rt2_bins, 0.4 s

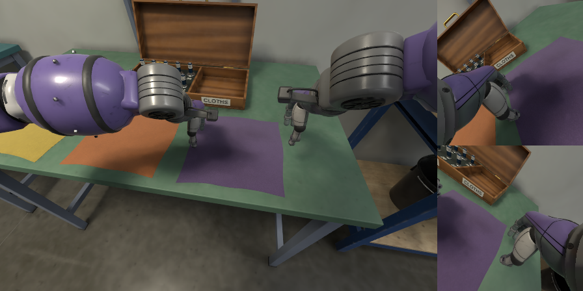R 517 -114 90, 1 -1 -100, 100 0 1, 50, tips 15 14 124, 21 79 126, 4 79 125, -12 80 122. L 520 123 37, 1 0 -100, -100 0 -1, 51, tips 15 -14 125, 21 -80 126, 4 -79 126, -13 -80 121. Base. Head 9 49. Camera 184 12 387, 65 10 -75, 15 -99 0

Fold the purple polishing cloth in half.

0 131 140 83 128 128 128 122 128 128 128 128 128 128 128 128 128 128 128 128 128 128 115 128 128 128 122 128 128 128 128 128 128 128 128 128 128 128 128 128 128 128 128 128
